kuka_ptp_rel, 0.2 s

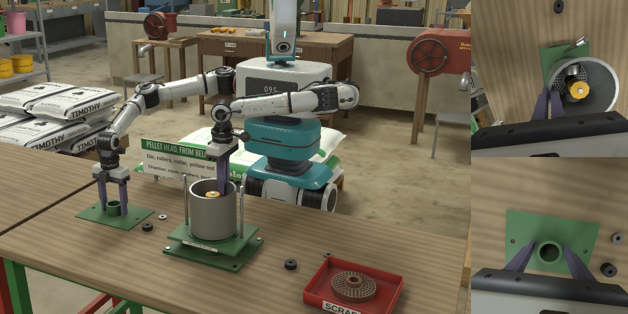R joints 80 50 -98 64 91 -73 10, 544 -419 22, 0 0 -100, -6 100 0, 76. L joints 103 9 -104 78 106 -82 -21, 490 8 175, -1 -1 -100, 100 6 -1, 7. Torso joints 382. Base. Camera 1768 793 879, -80 -47 -37, -50 87 -1

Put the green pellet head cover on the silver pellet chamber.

R: PTP_REL {A1 -0.15, A2 -0.13, A3 -0.01, A4 -0.24, A5 0.03, A6 0.13, A7 -0.11}
L: PTP_REL {A1 -1.18, A2 -0.16, A3 -0.48, A4 0.10, A5 -0.99, A6 0.95, A7 0.30}
L: GRIP(0.3)
SET_torso({t1 1.1})
